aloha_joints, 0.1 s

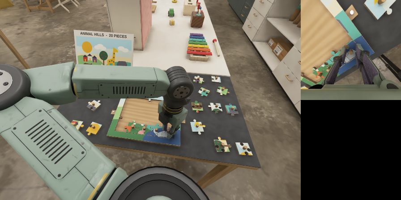R joints -70 107 84 143 75 81 -32, 516 -18 33, 0 0 -100, -64 -76 0, 26. Torso joints 583. Base. Camera 233 12 529, 65 10 -75, 15 -99 0
[-1.224, 1.861, 1.457, 2.491, 1.302, 1.409, -0.560, 0.22, 0.583, 0.000, 0.000, 0.000]

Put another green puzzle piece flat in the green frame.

[-1.228, 1.867, 1.436, 2.487, 1.281, 1.418, -0.556, 0.22, 0.583, 0.000, 0.000, 0.000]
